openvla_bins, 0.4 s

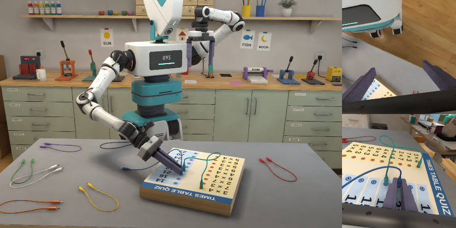R 31 218 1248, 81 58 -13, -34 28 -90, 10. L 153 -265 1649, -1 95 30, 85 -15 50, 128. Base. Camera 660, 1 -95 -30

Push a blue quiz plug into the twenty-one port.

128 133 130 128 128 128 0 128 128 128 128 128 128 255 128 128 128
